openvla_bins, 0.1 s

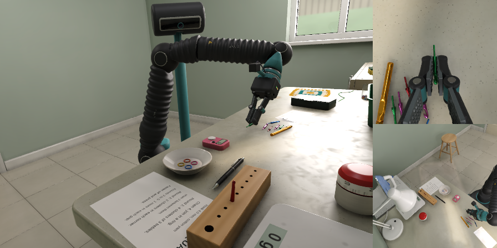R 199 -15 705, -41 89 -19, -70 -18 69, 5. Camera 261, -8 -94 -32

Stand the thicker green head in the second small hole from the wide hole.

121 125 113 137 137 122 1
